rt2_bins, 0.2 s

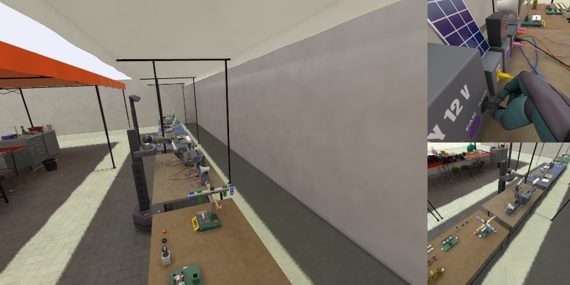R 532 -296 51, 63 -1 -78, -1 -100 0, 0, tips 14 35 124, 16 57 125, 6 44 68, -9 40 60, -21 40 54. Base. Camera 226 -2296 882, 28 92 -27, 95 -30 -5

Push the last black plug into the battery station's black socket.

0 130 128 128 128 128 128 255 128 128 128 128 128 128 128 128 127 128 128 128 128 129 127 128 128 128
